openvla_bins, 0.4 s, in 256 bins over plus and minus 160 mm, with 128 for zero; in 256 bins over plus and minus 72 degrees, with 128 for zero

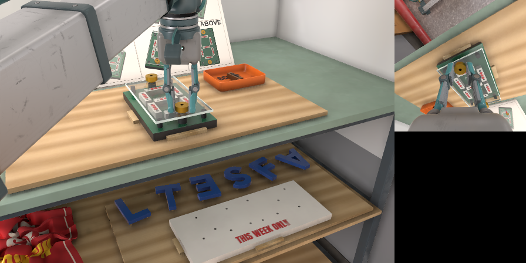R -28 -53 669, 1 88 48, -100 0 2, 25. Base. Camera 347, -1 -88 -48

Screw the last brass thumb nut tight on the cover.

128 128 128 127 48 84 104 128 128 128
